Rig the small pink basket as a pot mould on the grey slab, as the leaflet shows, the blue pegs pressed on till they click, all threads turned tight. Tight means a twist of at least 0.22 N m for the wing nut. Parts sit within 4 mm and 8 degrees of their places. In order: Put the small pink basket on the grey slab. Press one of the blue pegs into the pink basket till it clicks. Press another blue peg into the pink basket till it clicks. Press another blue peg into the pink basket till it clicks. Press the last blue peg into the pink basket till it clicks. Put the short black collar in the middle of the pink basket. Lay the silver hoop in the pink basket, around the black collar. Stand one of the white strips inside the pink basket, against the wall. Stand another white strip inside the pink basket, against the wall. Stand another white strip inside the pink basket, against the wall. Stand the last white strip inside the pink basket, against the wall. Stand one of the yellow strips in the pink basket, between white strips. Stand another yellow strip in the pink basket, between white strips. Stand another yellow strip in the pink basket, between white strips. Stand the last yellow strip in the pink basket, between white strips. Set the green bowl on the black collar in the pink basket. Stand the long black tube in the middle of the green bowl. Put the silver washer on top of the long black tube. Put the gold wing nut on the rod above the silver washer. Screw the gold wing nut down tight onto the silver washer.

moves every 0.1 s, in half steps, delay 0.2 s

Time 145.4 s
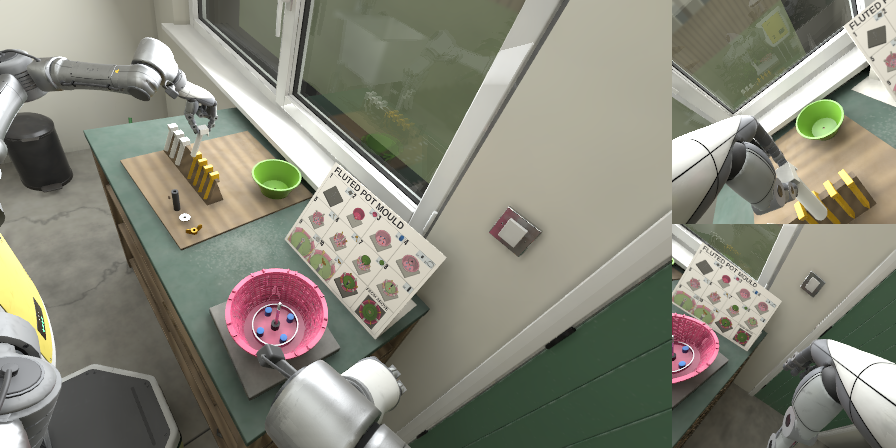C544 R530634293500600500579500561104t509490633i525612635m506613635r489613631e462587205 L432657484500600500423500437010t516468634i516432635m507452568r489453560e324632468

L581502405499504499500t503464485
L582502403t503464485
L582502403500504500500t503464485e615514496
L582502403t503464485
L582502403500502500500t503464485
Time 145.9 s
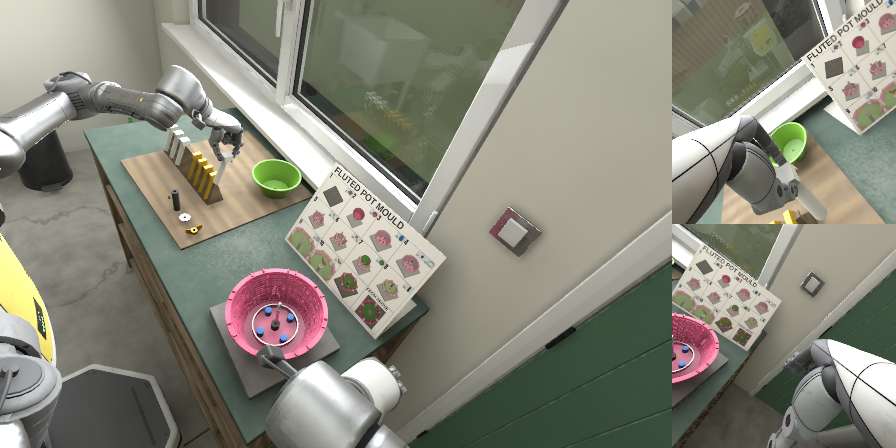C544 R530634293500600500579500561104t509490633i525612635m506613635r489613631e462587205 L455658458500600500421500439010t516468634i516432635m507452568r489453560e353640471

L581502405500504497500t503464485
L581502405t503464485
L579504403499502499500t503464485e612490458
L579504403499504499500t503464485e600468458
L579502406t503464485e595470452
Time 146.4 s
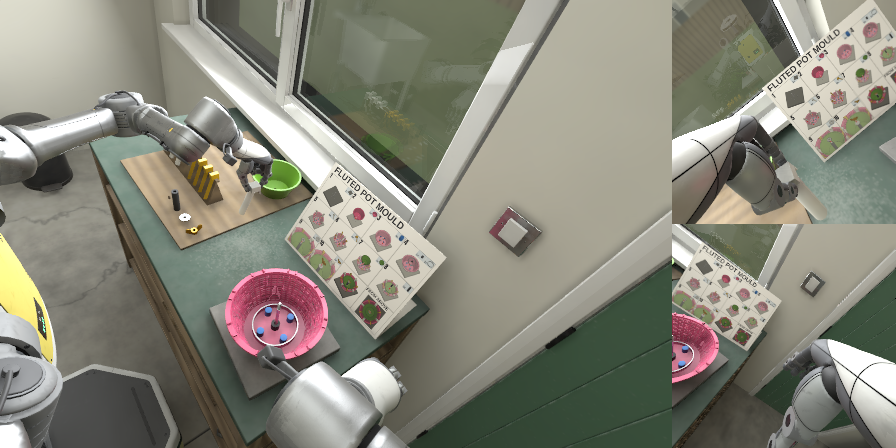C544 R530634293500600500579500561104t509490633i525612635m506613635r489613631e462587205 L479659431500600500419500441010t516468634i516432635m507452568r489453560e386642464

L579500406t503464485
L581502405499504499500t503464485
L581502405t503464485
L580502407500504497500t503464485
L579504406t503464485e580488413
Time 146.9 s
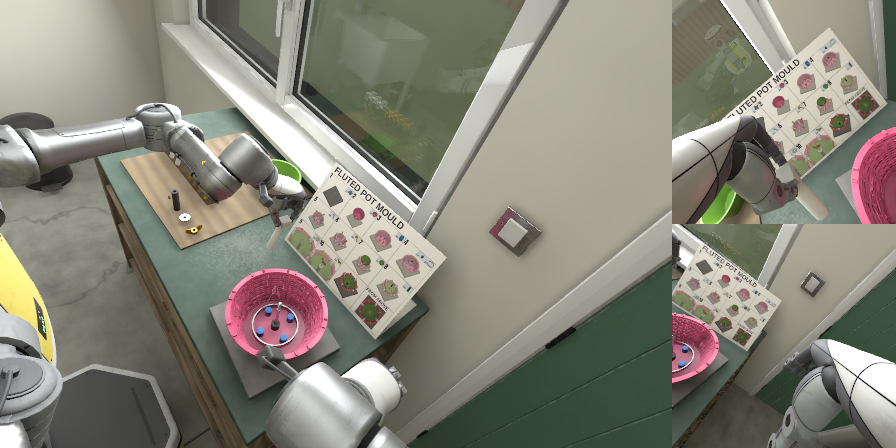C544 R530634293500600500579500561104t509490633i525612635m506613635r489613631e462587205 L502660405499600500418499443010t516468634i516432635m507452568r489453560e414637449

L576504409500502497500t503464485e569486413
L575506413500504497500t503464485e563484410
Re507506502 L560524430t503464485e543476432
L535560459t503464485e521500464
L515574486t503464485
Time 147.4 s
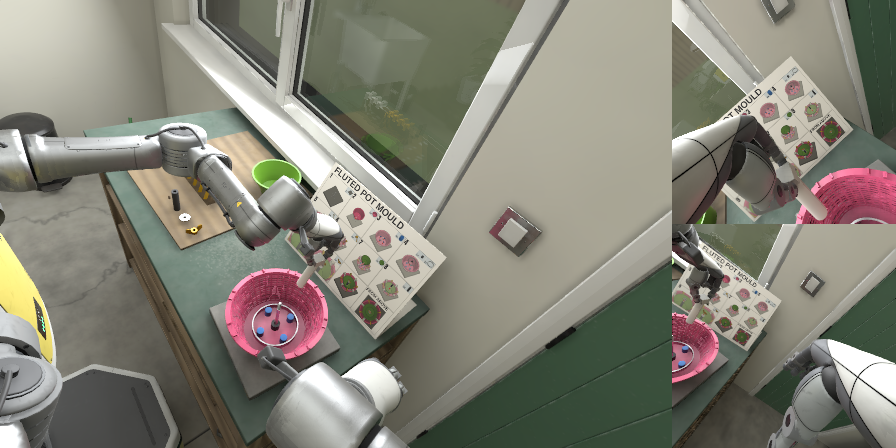C544 R530634293500600500579500561104t509490633i525612635m506613635r489613631e462586205 L523663380499600501416499446010t516468634i516432635m507452568r489453560e435633425

L501566501497502497500t503464485
L496550504t502464485
L496530501t502464485
L497514500t502464485
Lt502464485
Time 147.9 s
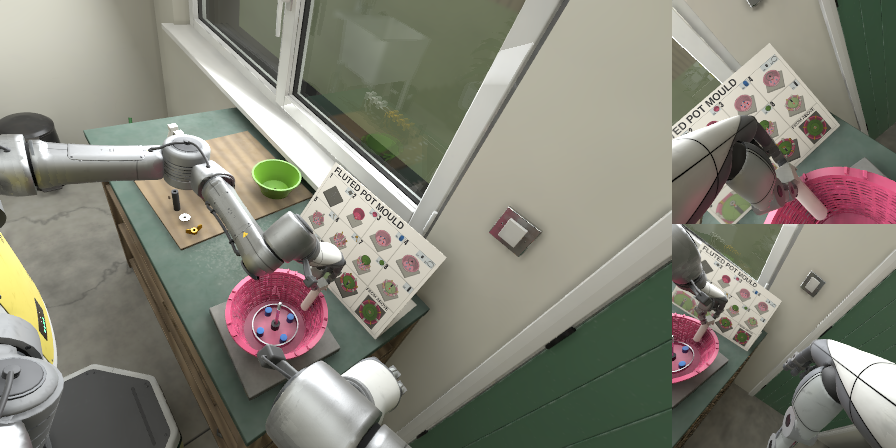C544 R530634293500600500579500561104t509490633i525612635m506613635r489613631e462587205 L527679376500600500416500447010t516468634i516432635m507452568r489453560e437638420

Lt502464485
L496498501t502464485
Lt502464485
Lt502464485
Lt502464485
Lt502464485
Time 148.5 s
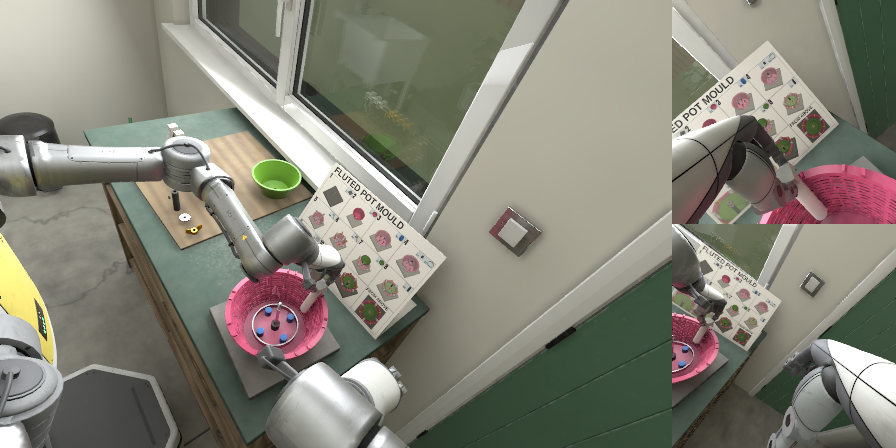C544 R530634293500600500579500561104t509490633i525612635m506613635r489613631e462587205 L527681376500600500415500447010t516468634i516432635m507452568r489453560e436639421

Lt502464484
Lt502464484
Lt502464485
Lt502464485
L497498503500498500500t502464485
L500504506t502464484
L501510507499496501500t502464484
L498516504t502464485
L496516501t502464485
L494514500t502464485
L496510498t502464484
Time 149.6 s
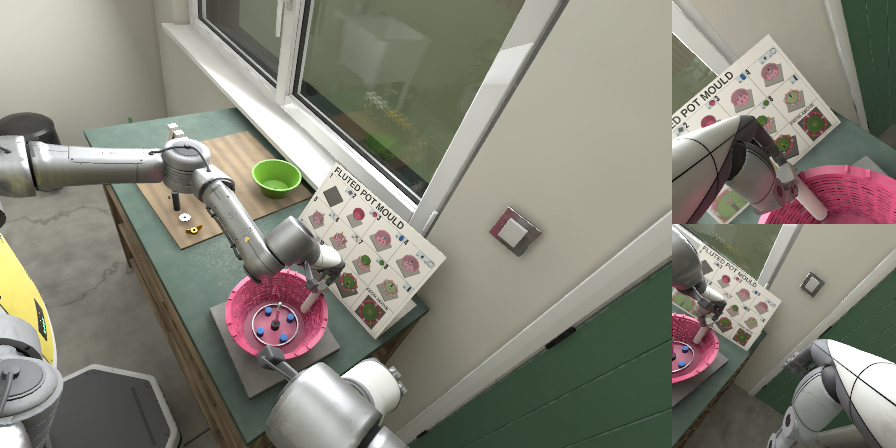C544 R530634293500600500579500561104t509490633i525612635m506613635r489613631e462587205 L527683377499600499417499445010t516468634i516432635m507452568r489453560e436641420

L496506498t502464484
Lt501464485
Lt501464485
Lt501464485
Lt501472489i505527489
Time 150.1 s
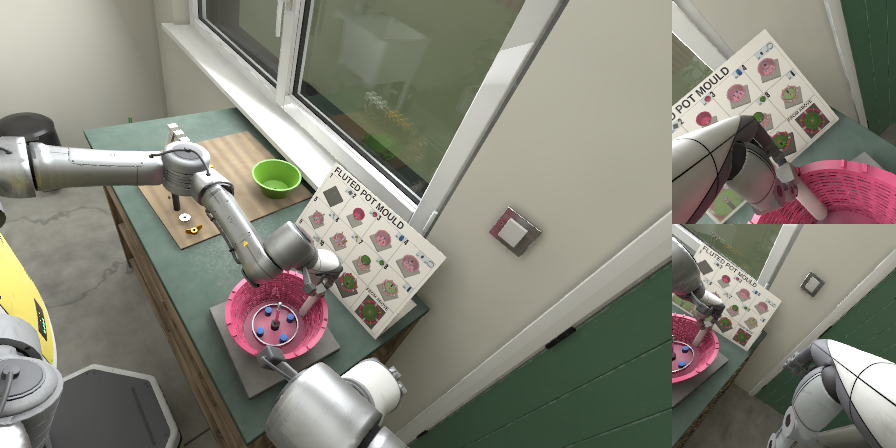C544 R530634293500600500579500561104t509490633i525612635m506613635r489613631e462587205 L527686377499600499417499445010t516468634i516432635m507452568r489453560e436642420

Lt500490497i502510497
Lt500501500i500499500
hold
hold
Lt500500499i499500500
Lt500502500i500498500
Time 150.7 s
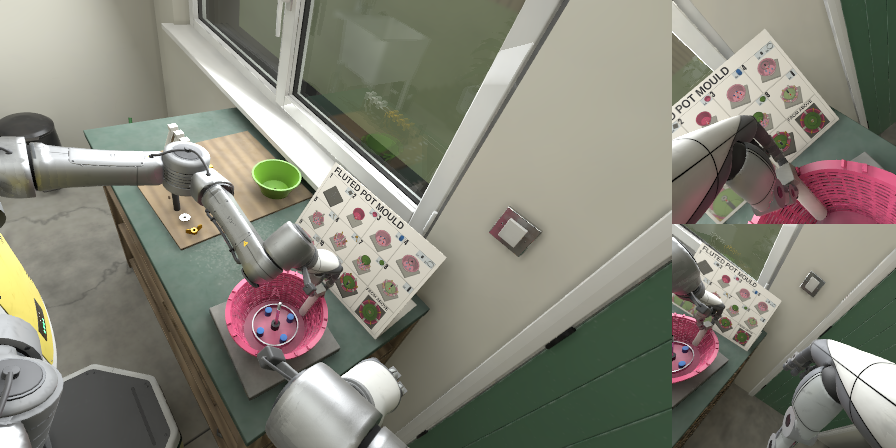C544 R530634293500600500579500561104t509490633i525612635m506613635r489613631e462587205 L527686377499600499417499445014t515470634i517429635m507452568r489453560e436643420

Lt499505500i500495500m500501503r500502503
Li500495500m500500505r500503507
Lt500502500i500497500m500500506r500503507
L497494500m500500507r500501506
L497476500i500501500m500500504r500500504
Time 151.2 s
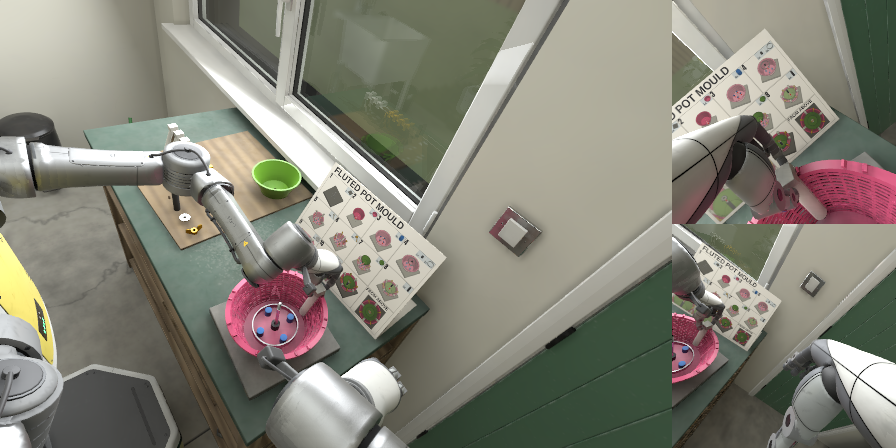C544 R530634293500600500579500561104t509490633i525612635m506613635r489613631e462587205 L527686377499600499417499445020t514475634i516424635m507452572r489456565e436643420

L496454501r500500503e506466500
L490428507501500501500m499500502e504452504
L481412518504498502500m499501504r500500501
L459438544504498502500
L434480573503498503500m500500502
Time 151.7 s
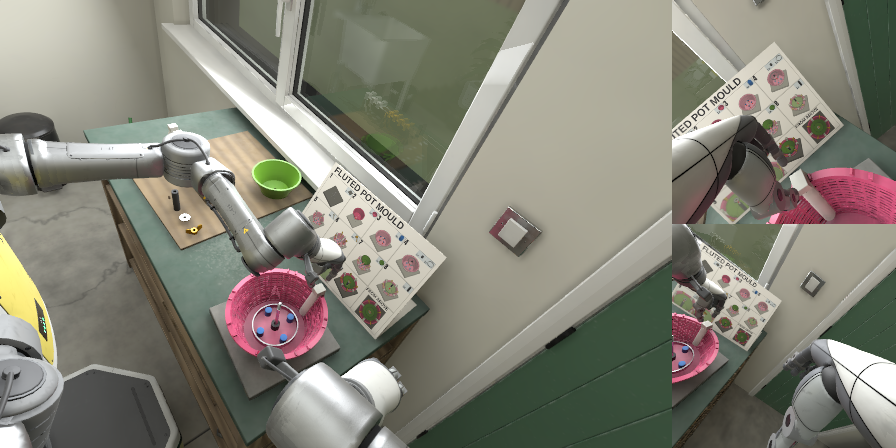C544 R530634293500600500579500561104t509490633i525612635m506613635r489613631e462588205 L526674378499600500417499444020t515474634i516425635m507453577r489456571e437636421

L420502590504498504500e442504582
L417508595504498504500i500499500
L417508592504498504500
L415508591504498504500
L417508592505498506500e419506568
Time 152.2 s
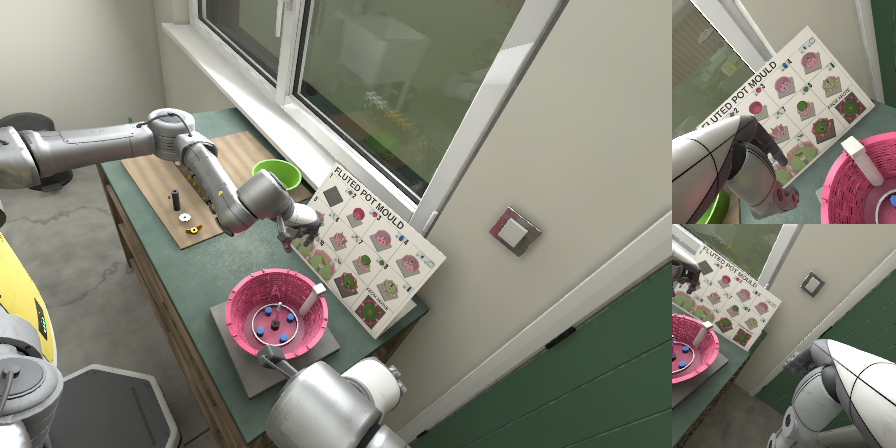C544 R530634293500600500579500561104t509490633i525612635m506613635r489613631e462587205 L508670399498600504418500443020t515474634i516424635m507453580r489456571e424634440

L415510594505498506500t500501501e415498564
L415510594503496506500
L414508595503496506500
L415508594504498504500
L415510594504498504500e393492544
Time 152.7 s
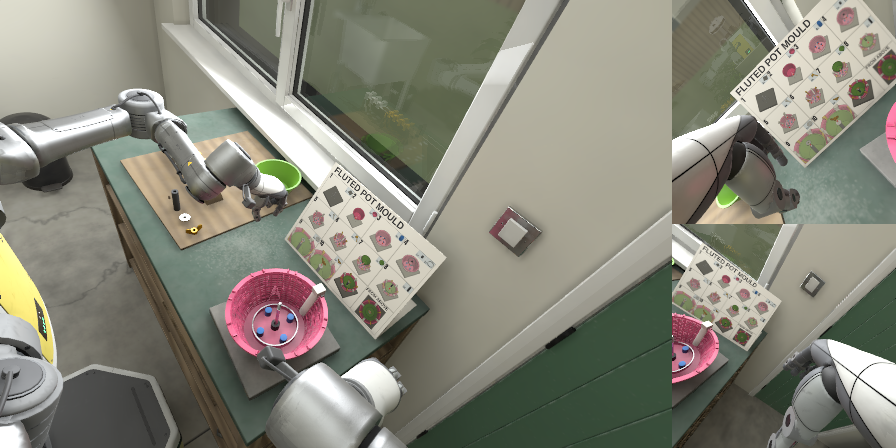C544 R530634293500600500579500561104t509490633i525612635m506613635r489613631e462588205 L485672424494600508419500441021t514475634i516423635m507453580r489456571e400636459

L415508594504498504500
L417508592504498504500
L417508592504496504500
L417506592504496504500i500499500
L417506592504498504500e394478507
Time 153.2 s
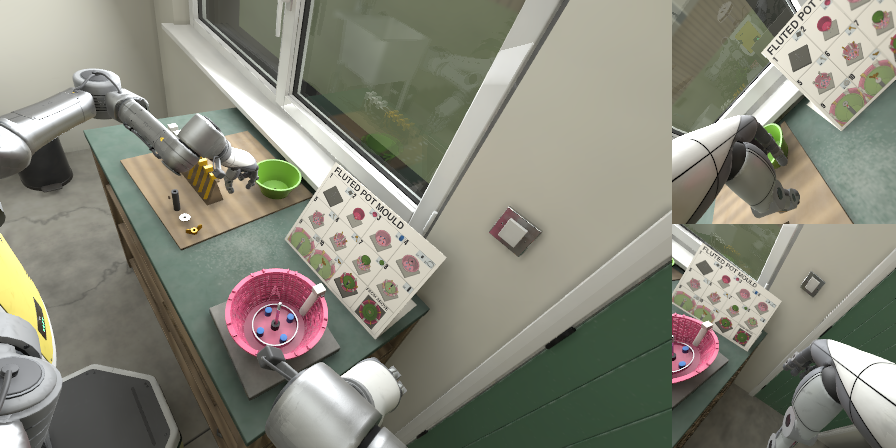C544 R530634293500600500579500561104t509490633i525612635m506613635r489613631e462587205 L463675450491599511420500440021t514475635i516423635m507453580r489456571e370634470

L415508591506498503500e397476501
L415508591506498503500e398472494
Re506502503 L417508592503498503500t500501500
L418506591503498503500
L418506591506496503500
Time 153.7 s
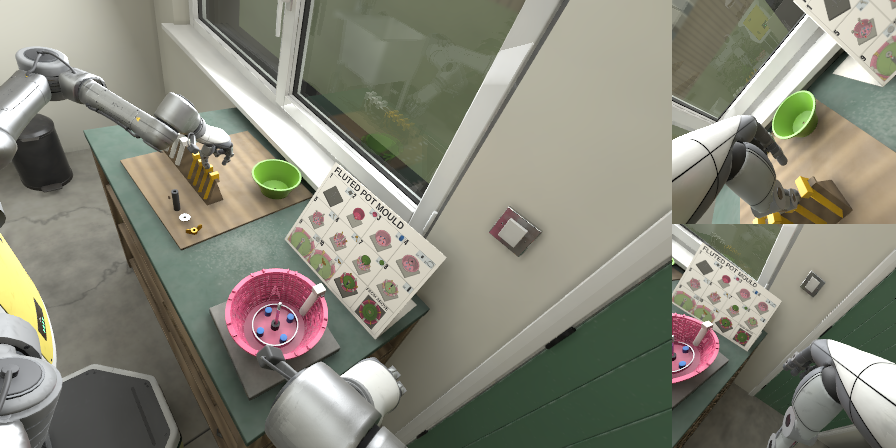C544 R530634293500600500579500561104t509490633i525612635m506613635r489613631e462588205 L440677476488598515422500438021t514475635i517423635m507453580r489456571e341628471

L420508590
L423506587504498502500
L429506576504498502500
L439504566504498502500
L452502551504498502500
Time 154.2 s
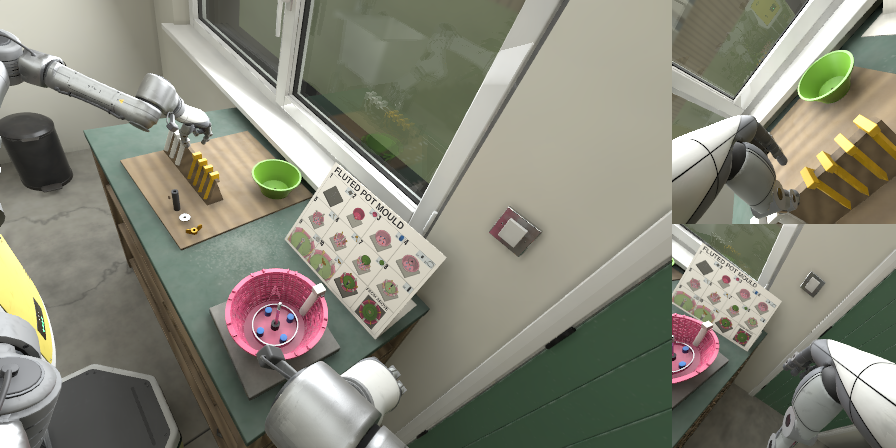C544 R530634293500600500579500561104t509490633i525612635m506613635r489613631e462587205 L418679500485597518423500436022t514476635i517423635m507453580r489456571e319620465

L463502540
L474502528501498501500
L483500516
hold
L497498500
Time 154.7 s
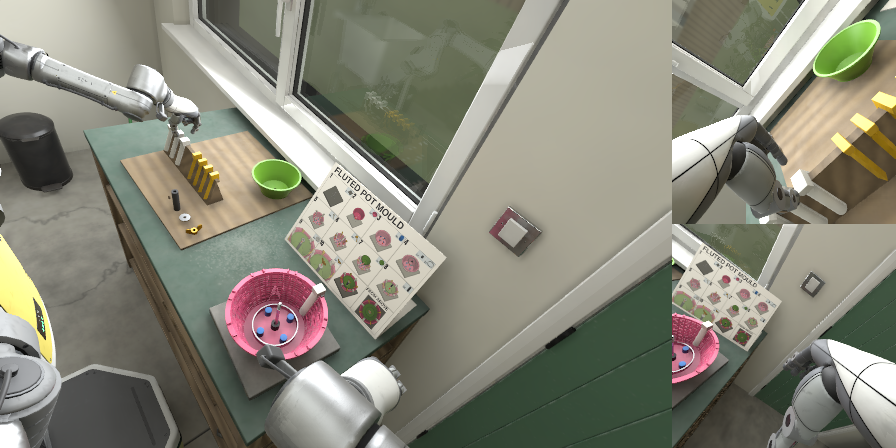C544 R530634293500600500579500561104t509490633i525612635m506613635r489613631e462587205 L408680512483597520424500435022t514476635i517423635m507453580r489456571e312617462

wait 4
L500498497
hold
L500498497
hold
hold
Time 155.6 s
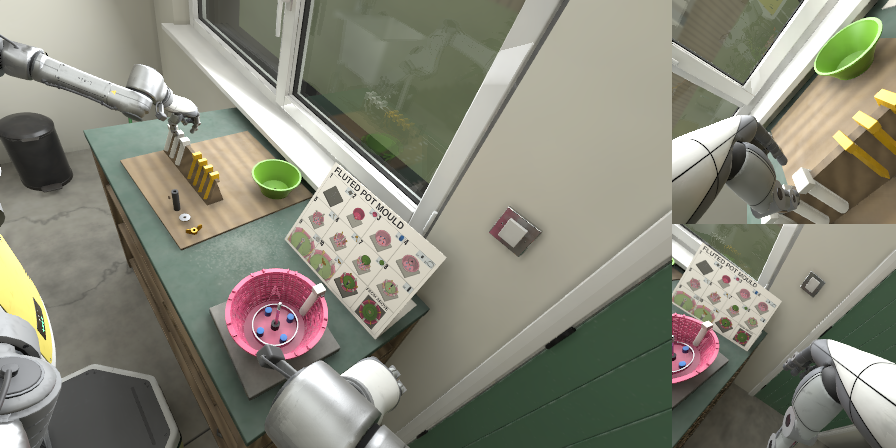C544 R530634293500600500579500561104t509490633i525612635m506613635r489613631e462587205 L407680513483597520424500435022t514476635i517423635m507453580r489456571e312617462

L497512497
L497524497t500499500i499501500
L497532497
L499532499
L499524499t500499500i500501500
L499512499
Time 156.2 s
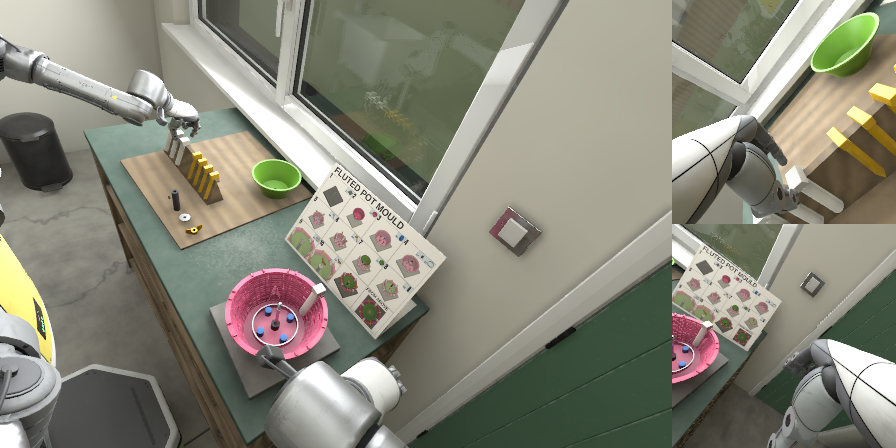C544 R530634293500600500579500561104t509490633i525612635m506613635r489613631e462587205 L407685512483597520424500435021t514476635i516423635m507453580r489456571e312619462

L499504499
hold
hold
Lt500497500i500502500
Lt501494500i500505500
Lt501494500i500505500
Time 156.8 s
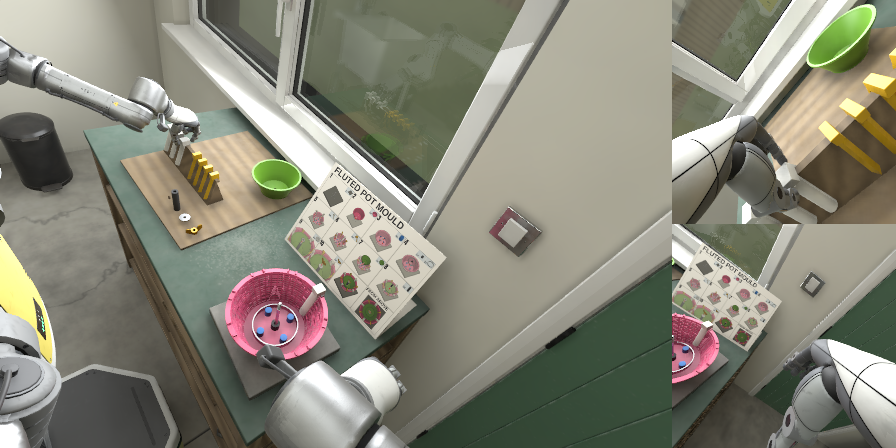C544 R530634293500600500579500561104t509490633i525612635m506613635r489613631e462587205 L407689512483597520424500435020t514475635i516423636m507453580r489456571e312620463

Lt501494500i500506500
Lt501495500i500506500
Lt501494498i501507498
Lt502480493i503520493m500500497r500500498
Lt504467486i506532486r500500497
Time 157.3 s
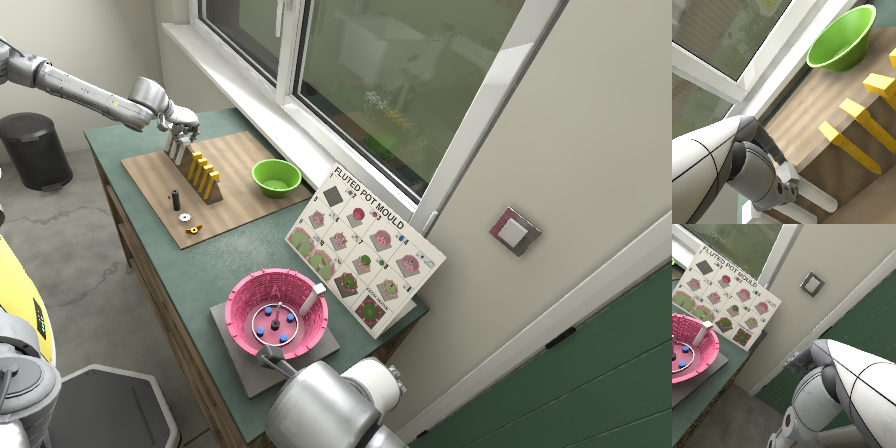C544 R530634293500600500579500561104t509490633i525612635m506613635r489613631e462587205 L407689512483597520424500435012t515468635i516429636m507453580r489456571e312620463

Lt504463483i506535484m500500496r500500497
Lt504463484m500500497r500500497
Lt504464484i507535484m500500497r500500497
Lt504464484m500500497r500500497
Lt504464484m500500497r500499497
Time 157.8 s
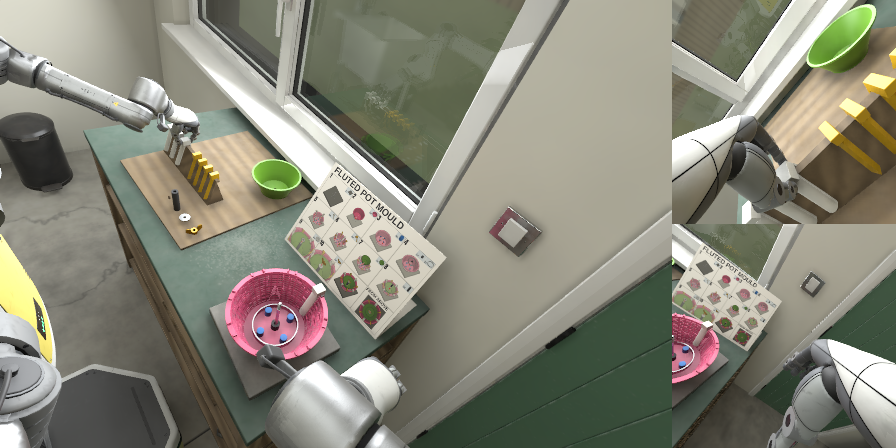C544 R530634293500600500579500561104t509490633i525612635m506613635r489613631e462587205 L407689512483597520424500435009t516466634i517430635m507453575r489456567e312620463

L499494499t504464484m500500497r500499497
L499478499t504464484m500500497r500499497
L499456499500498500500t504464484m500500497r500499497
L503426492500492500500t504464484m500500497
L509406480500484500500t504464484m500499498r500499499
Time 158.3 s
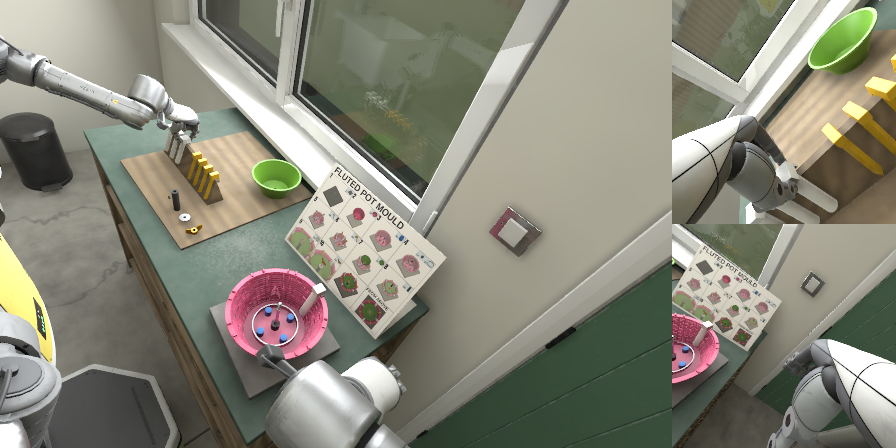C544 R530634293500600500579500561104t509490633i525612635m506613635r489613631e462587205 L407686512483597520424500435009t516466634i516430635m507453571r489455562e312620462

L530428450500478500500t504464484m500499498e534490512
L550462422500474500500t504464484e556512524
L562480406501470501500t504464484e580526532
L565484400500470503500t504464484e598532534
L567484396499470501500t504464484
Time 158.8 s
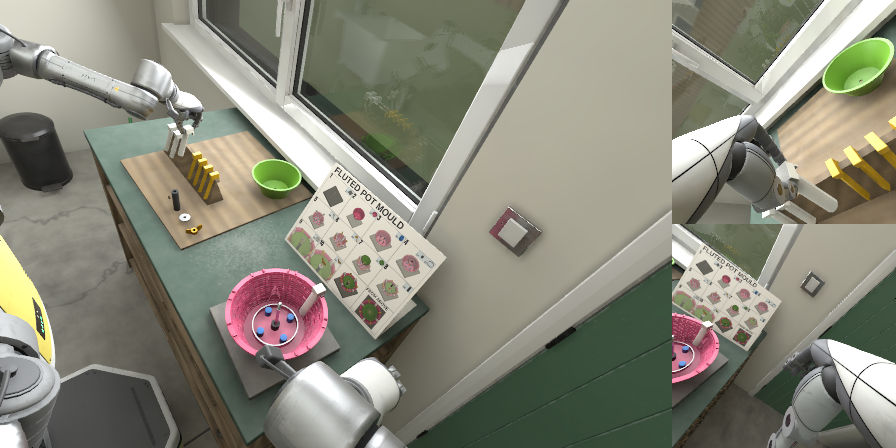C544 R530634293500600500579500561104t509490633i525612635m506613635r489613631e462587205 L415670500481597517437501422009t516466634i516430635m507452567r489454561e317616464

L565484394499470501500t504464484
L565484394499470501500t504464484e631508516
L567484396500470503500t504464484e634468505
L565484394500470503500t504464484e639436490
L565484394499470501500t503464484e638420474
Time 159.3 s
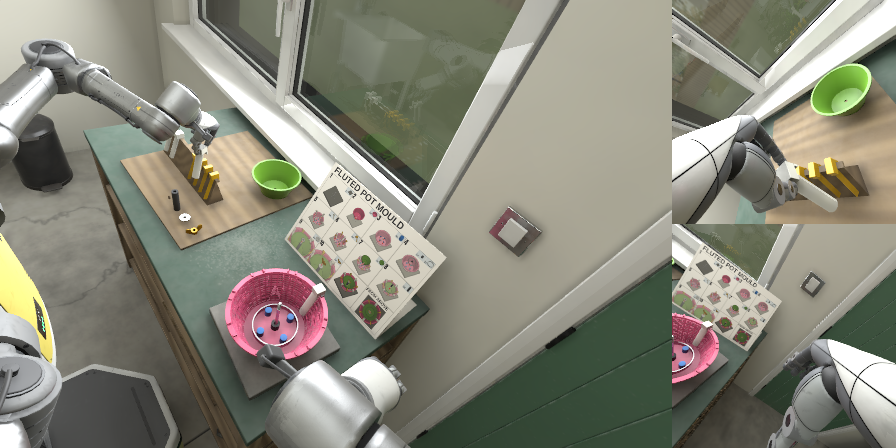C544 R530634293500600500579500561104t509490633i525612635m506613635r489613631e462587205 L433666472477597510462500407009t516466634i516430635m507452567r489454561e346623471

L565484394500470500500t503464484i507536483e637412459
L564482396500470500500t503464484e635406442
L562482397499470501500t503464484e625400426
L562482400499470501500t503464484e617398409
L562482400500470500500t503464484e611402393
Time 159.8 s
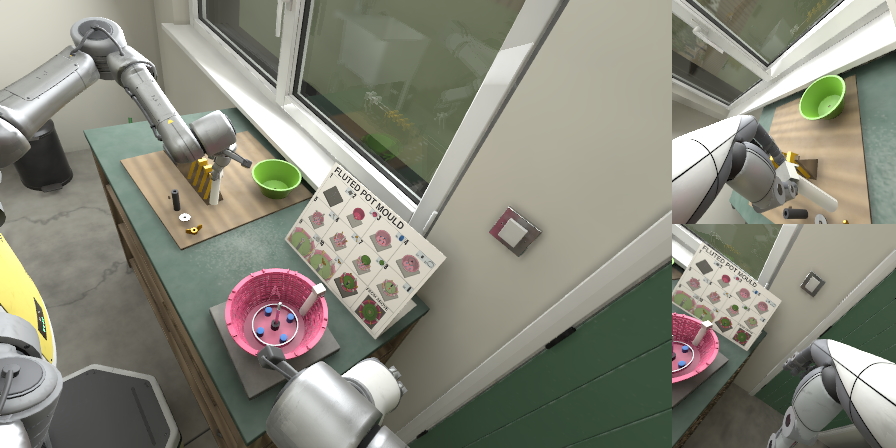C544 R530634293500600500579500561104t509490633i525612635m506613635r489613631e462587205 L451662443474597503490501401009t516467634i516430635m507452567r489454561e382601463

L561482398499472499500t503464484e601408377
L559484400499472499500t503464484e592418364
L561482401499470499500t503464484e585440360
L561482401499470499500t503464484e577466364
L561484401500472500500t503464484e572488369
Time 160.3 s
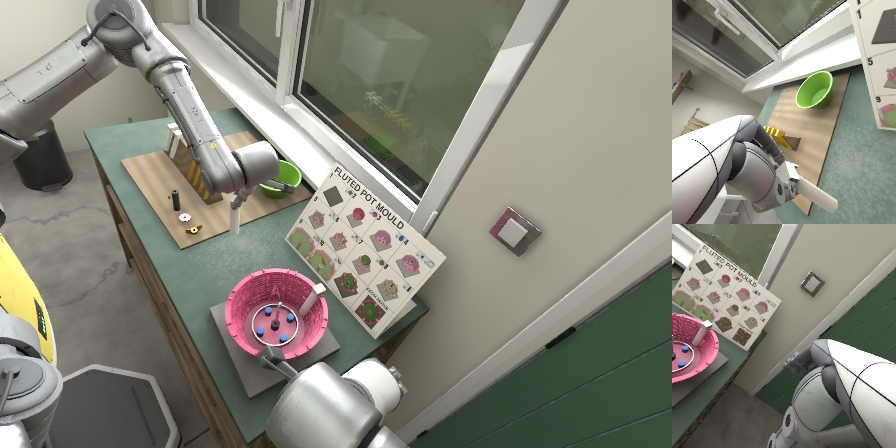C544 R530634293500600500579500561104t509490633i525612635m506613635r489613631e462587205 L469658415474596496518501402009t516467634i516430635m507452567r489454561e411575432

L558486404500472500500t503464484e564506379
L553496411499472499500t503464484e558524393
L540528435499472499500t503464484e553544425
L524560458499472499500t503464484e548560458
L510578482499482499500t503464484
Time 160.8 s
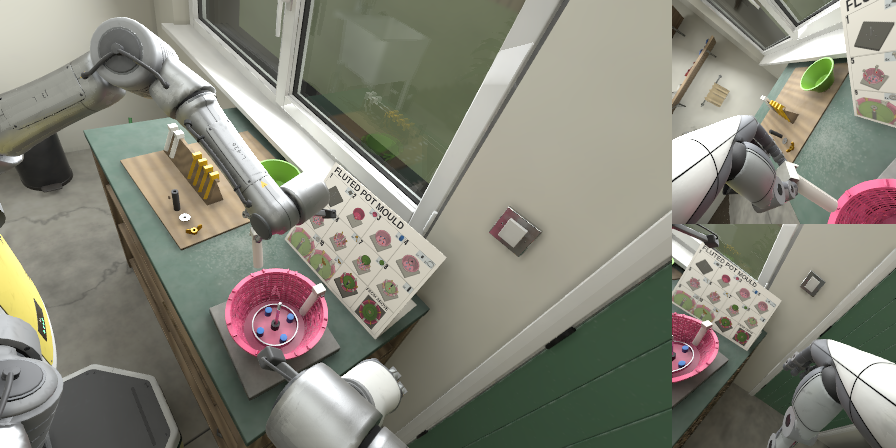C544 R530634293500600500579500561104t509490633i525612635m506613635r489613631e462587205 L486657389476596489545501411009t516467634i516430635m507452567r489454561e429572398

L500580497t503464484
L496566501t503464484
L494550500t503464484
L496534498t503464484
L497520500t503464484
